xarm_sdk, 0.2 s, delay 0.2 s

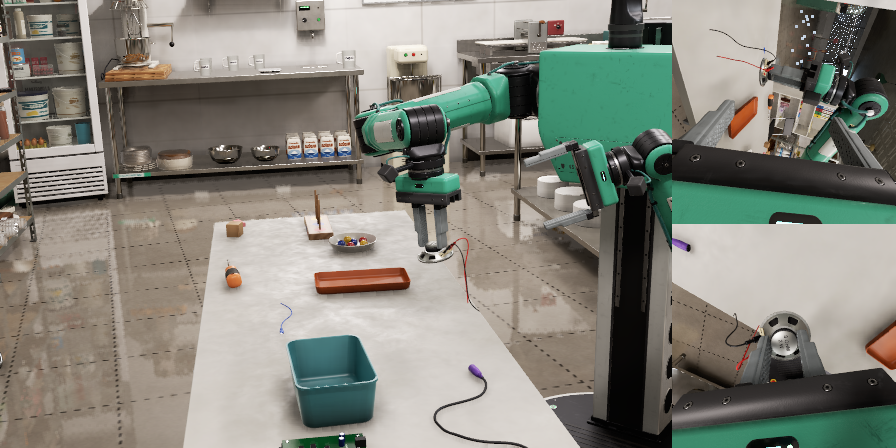R 686 -96 166, -2 8 -100, -3 -100 -8, 30. L 572 59 248, 57 -76 -31, 19 -25 95, 110. Camera 1933 719 606, -74 -62 -26, -63 77 -4
right.set_servo_cartesian([686.3, -96.2, 166.5, -175.6, 1.6, -1.8])
right.set_gripper_position(235)
left.set_servo_cartesian([571.9, 59.1, 248.5, 108.0, 0.1, 36.5])
left.set_gripper_position(850)

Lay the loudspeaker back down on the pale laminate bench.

right.set_servo_cartesian([683.2, -92.7, 161.1, -175.8, -1.9, 15.8])
right.set_gripper_position(0)
